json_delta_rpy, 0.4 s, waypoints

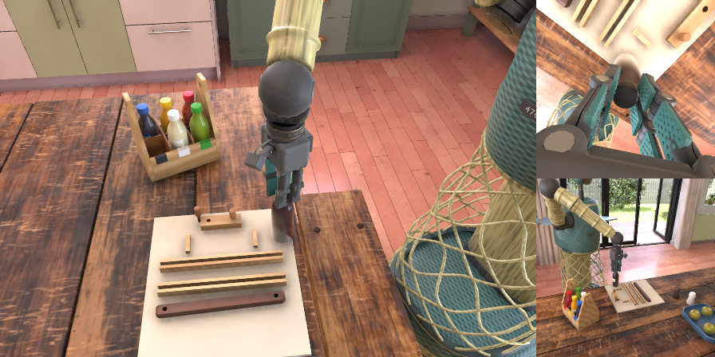R 704 -79 152, 0 0 -100, 8 -100 0, 24. Camera 941 412 741, -27 -65 -71, -92 39 0

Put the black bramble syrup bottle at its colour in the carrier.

{"arm": {"position": {"x": 9.2, "y": -16.1, "z": 57.2}, "grip": 0.18}}
